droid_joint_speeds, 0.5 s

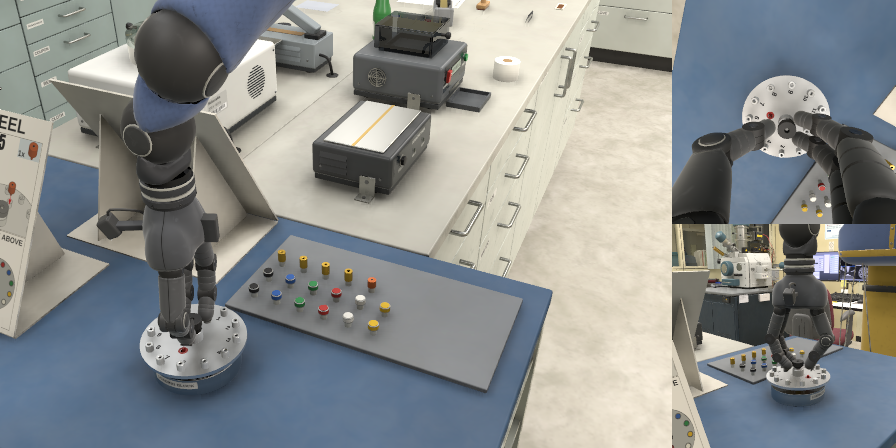R joints 103 -6 -143 71 -40 28 -112, 877 94 82, -1 0 -100, 28 -96 0, 22, tips 0 -23 176, 15 22 178, -15 22 178. Torso joints 867. Base. Camera 490 667 659, 27 -79 -55, -95 -32 0

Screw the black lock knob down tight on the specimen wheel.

[0.03, -0.05, -0.10, 0.02, 0.12, 0.03, -0.75, 0.85, 0.000, 0.000, 0.000, 0.000, 0.000, 0.000, 0.000, 0.000, 0.000, 0.006, 0.000, 0.000, 0.000]
